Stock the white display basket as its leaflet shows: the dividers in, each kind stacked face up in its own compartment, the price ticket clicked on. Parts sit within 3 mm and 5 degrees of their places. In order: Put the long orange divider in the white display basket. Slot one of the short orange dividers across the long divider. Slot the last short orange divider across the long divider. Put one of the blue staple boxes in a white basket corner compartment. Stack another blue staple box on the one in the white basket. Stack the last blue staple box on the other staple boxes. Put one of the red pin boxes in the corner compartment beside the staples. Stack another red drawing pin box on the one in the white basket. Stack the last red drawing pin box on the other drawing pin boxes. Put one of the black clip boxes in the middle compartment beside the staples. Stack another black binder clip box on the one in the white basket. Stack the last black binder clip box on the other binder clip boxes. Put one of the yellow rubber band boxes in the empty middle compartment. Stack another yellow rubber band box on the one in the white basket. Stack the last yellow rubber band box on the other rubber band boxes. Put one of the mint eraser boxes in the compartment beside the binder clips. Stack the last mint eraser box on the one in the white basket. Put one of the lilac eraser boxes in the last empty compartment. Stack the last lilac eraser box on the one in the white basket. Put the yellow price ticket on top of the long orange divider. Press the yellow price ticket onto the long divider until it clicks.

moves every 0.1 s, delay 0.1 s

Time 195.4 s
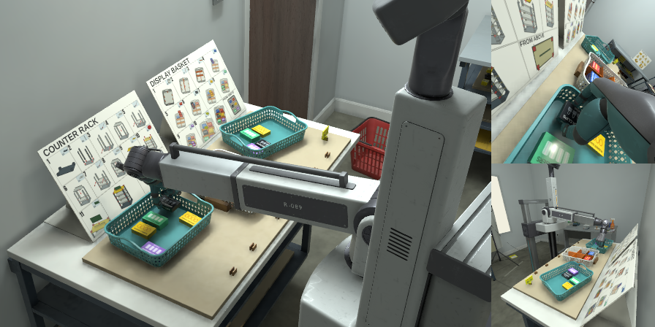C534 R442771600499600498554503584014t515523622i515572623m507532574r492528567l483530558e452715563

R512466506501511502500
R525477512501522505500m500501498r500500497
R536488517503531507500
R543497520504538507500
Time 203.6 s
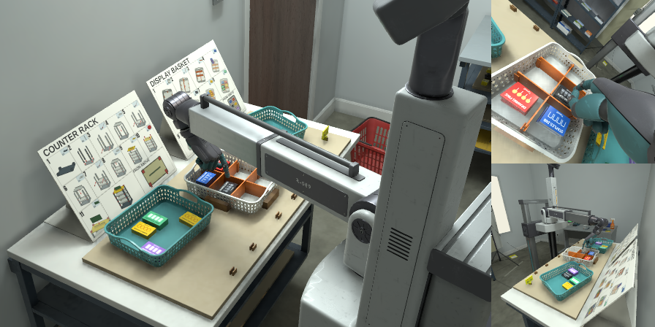C534 R473760625489599509587514453000t533578595i529610616m505529575r492526569l480529567e469706612

R499518501497500497500
R500519501498500498500r500500499l501500498
R500517500498500499500
R500512500499500499500
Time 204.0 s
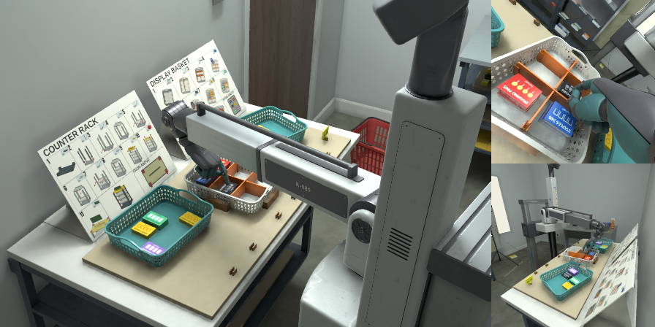C534 R473769625493600504587508452000t533578594i529610616m505529574r492526568l481528565e466713614

R500508501
hold
hold
hold
hold
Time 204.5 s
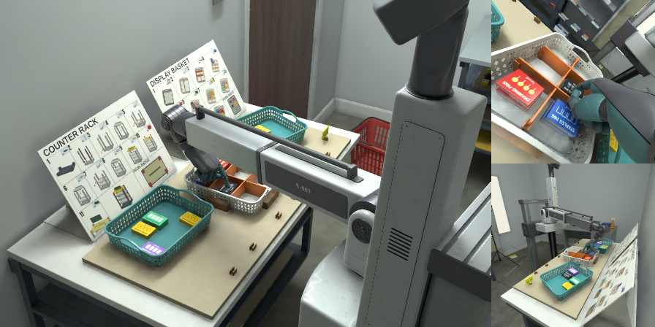C534 R473771625495600503588506452000t533578594i529611616m505529574r492526568l481528565e466717615

hold
R500501500
hold
R499501500i500499500
R499501499
Ri500498500
hold
Ri499498501
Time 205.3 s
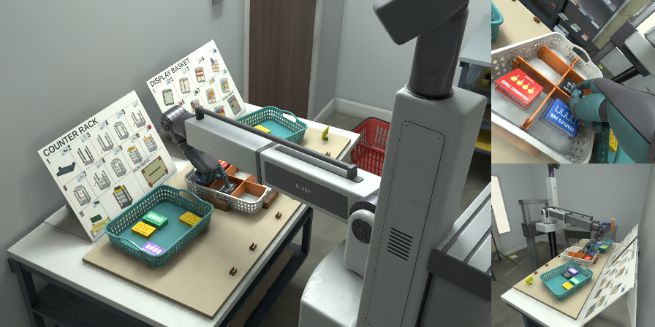C534 R472772624495600503588506452000t533578594i530611615m505529574r492526568l481528565e465717614

Ri499500501
R500499500
R500498500i498498501
R500495500
R500492501
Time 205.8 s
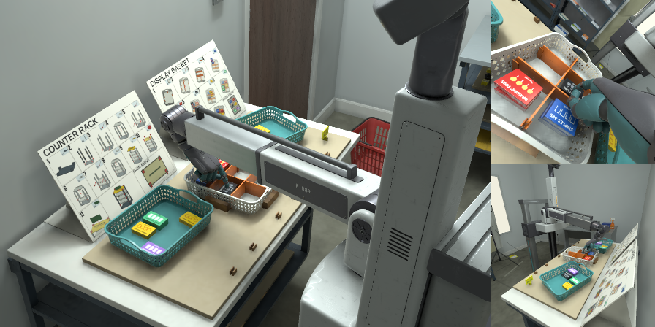C534 R472771624494600504588507452000t533578594i530611616m505529574r492526568l481528565e465716614

R500494501i500501500
hold
hold
Ri501500500
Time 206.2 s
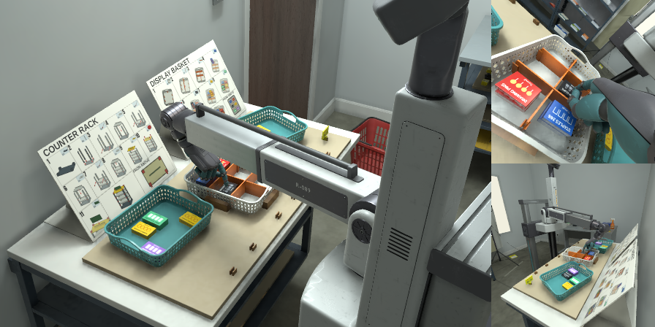C534 R472769624494600504588507452000t533578594i528610616m505529574r492526568l481528565e466714614

R500498500
R500489500501500502500
R500480500503500503500
R501477500504500504500
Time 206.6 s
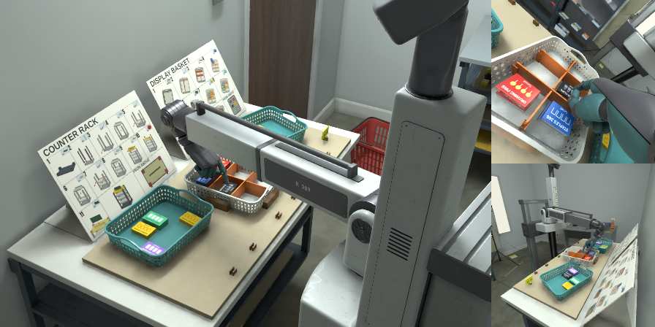C534 R472766624492600505587509452000t533578594i529610616m505529574r492526568l481528565e466712613

R501480500504500504500
R500488500
R500496500
R500500501
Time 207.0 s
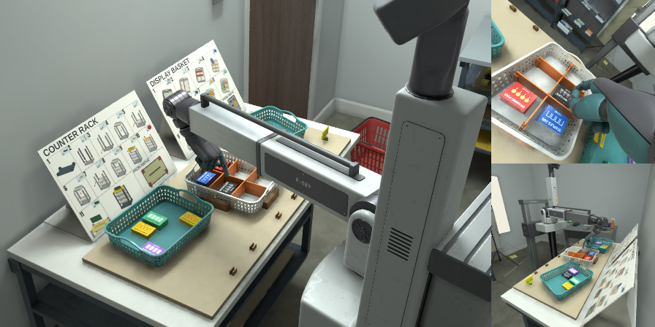C534 R472759624488599509587515453000t533578594i529610616m505529574r492526568l481528565e469704611

hold
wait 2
Rt499498503i499500500
Rt498483516i495499501m500501502r500501501
Rt494458527i491496502m501503506r500502504l501501501
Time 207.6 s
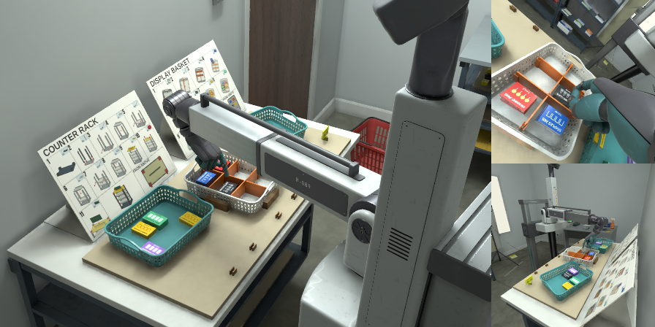C534 R472759624488599509587515453000t533578595i529610616m505529574r492526568l481528565e469704611

Rt487430525i491494502m501503507l501502503
Rt487431513i492495502m501505510r499503507l501502503
Rt488450502i495497501m500504506l500503505
Rt493475497m500504505
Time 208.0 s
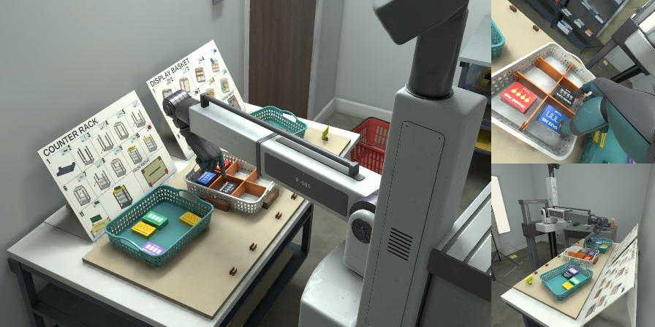C534 R472759624488599509587515453039t522515625i518605618m506532582r492528573l481530567e469704611

Rr500501502l501502503
Rr500501501
R500496501501499500500t500503500i500497501r500501501
R502490503501498501500t500507500i500494502r500501501
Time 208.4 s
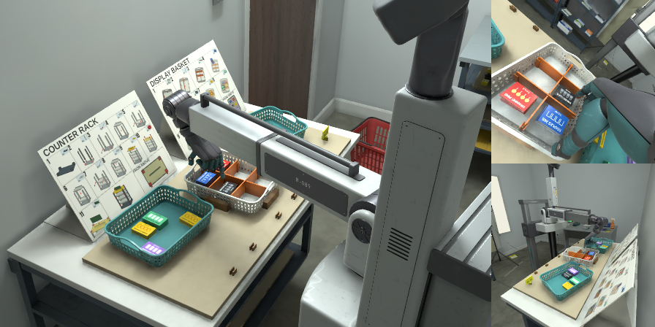C534 R472759624488599509587515453064t515490622i516604619m506536587r491530577l481532570e469704611

R507486511501495501500t500510500i500491502
R516485524501488501500t499511500i499490503
R523489535500482499500t499511500i499491502
R529495543499478498500t500511500
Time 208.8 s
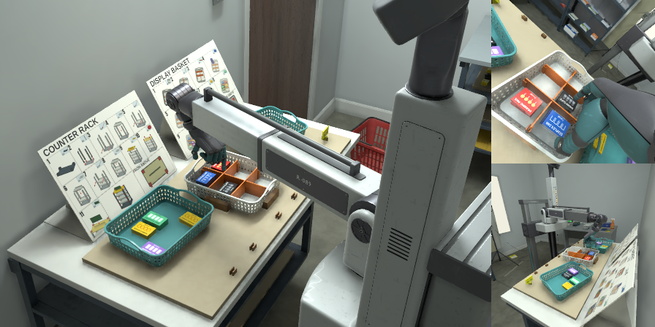C534 R476753629486599510591517462050t515500622i516594621m506536587r491531578l481532571e472699613

R530500547499476497500t500510500i500494501
R531501548499475497500t500507500i500492501
R531502548500475497500t500506500i500490501
R531502548500475496500t500504500i500489500
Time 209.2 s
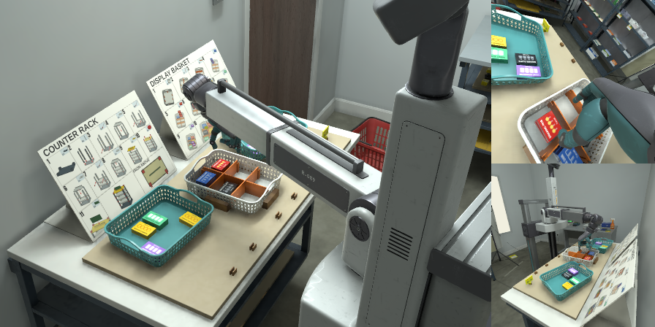C534 R489752648487599502599513495034t515512622i515586623m506536587r491531578l481532571e482699624

R531502548501475496500t500504500i500492500
R531502548501475497500t500505500i500500499
R531502547502475497500i500499500
R531502547502475497500t501500500
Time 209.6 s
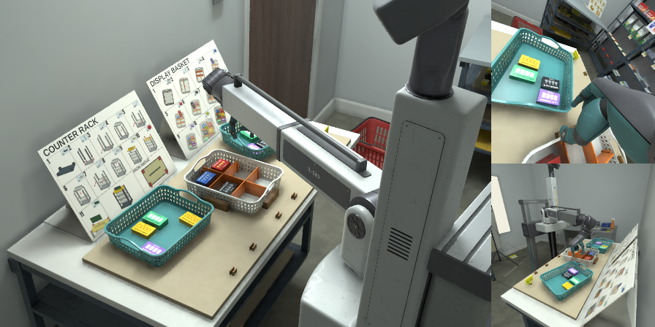C534 R501753666491600498596509527024t515517622i515575623m506536587r491531578l481532571e493700636

R528504543502477497500t501500500
R524507536502481497500t500501499
R518508527502486498500t500507499i500494500m500499498r500500498l501500499
R511506517502491499500t500501500i500499500m499500500r500500499l501500500
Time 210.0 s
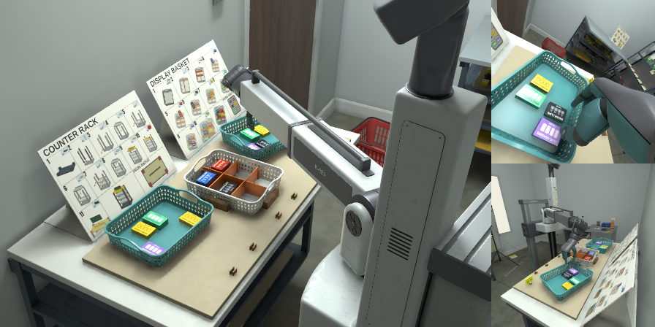C534 R515755686497600497579504561021t515519622i515575623m506536587r491531578l481532571e506703645

R505504509502495500500i500501500m500500501
Rm500500501
hold
R500501500500500500500
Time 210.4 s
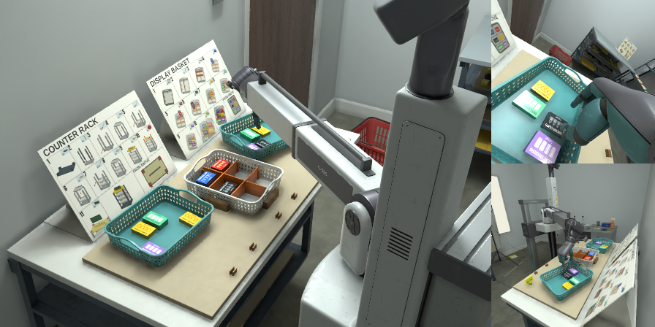C534 R518756691498600498574502568019t515521622i515574623m506536587r492531578l482532570e510705648

hold
hold
hold
R499506500500499500500
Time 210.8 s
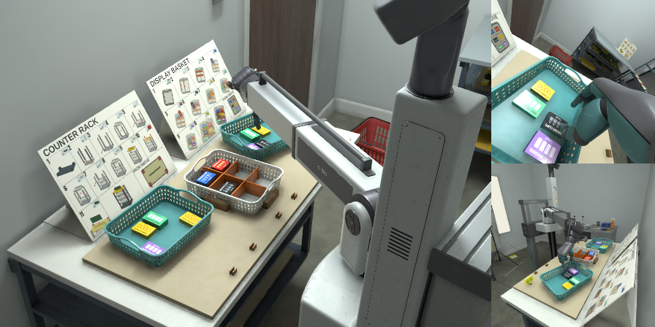C534 R518757691498600498573502568020t515521622i515574623m506536587r492531578l482532570e510705648

R498514500500498500500
R498524501500497500500
R498531501500497500500
R499534500500498500500
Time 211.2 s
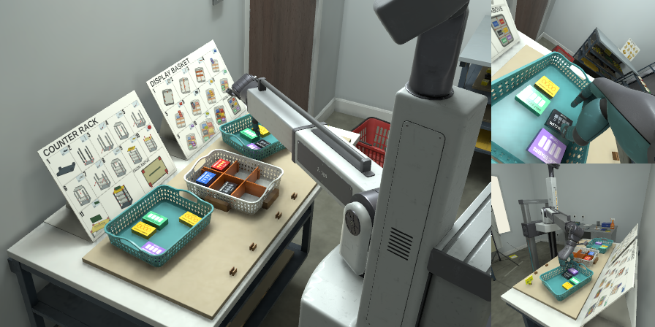C534 R518764692498600498571502570020t515521622i515574623m506536587r492531578l482532570e511710647

R499532500
R500524500
R500514500
R500507500
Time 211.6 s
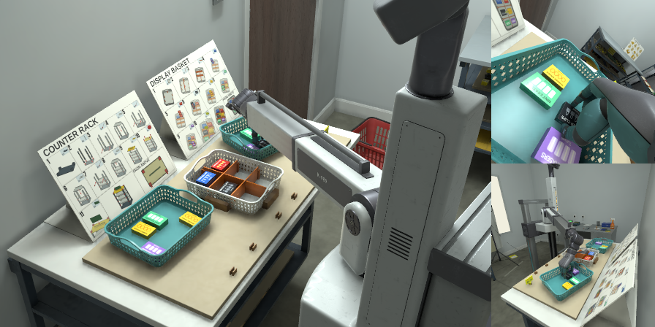C534 R518776692499600498570502571020t515520622i515575623m506536587r492531578l482532570e511721647

hold
hold
Rt500504500i500494500
Rt500506500i500493500
Rt500501500
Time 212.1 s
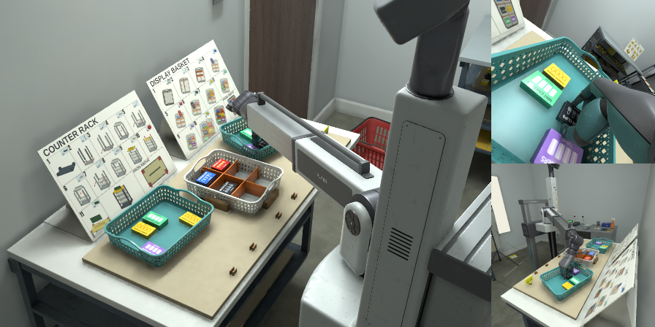C534 R518777692499600498570502571019t515521622i515574623m506536587r492531578l482532570e511723647

Rt501507498i501492499m500500499l501500500
Rt501513497i502487498m500498496r500499496l501500497
Rt501518495i502483497l502499496
Ri502482497m500498496r500499496
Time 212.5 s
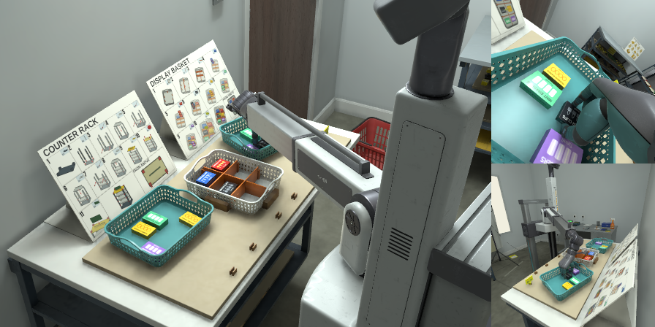C534 R518777692498600498570502571017t515521622i515572623m506536586r492531577l482532570e511723647

Rt501516496m500498496r500499496l502499496
R499500500m500498496r500499496l501499496
Rm500499496r500499496l501499496
Rm500499496r500499496l501500496
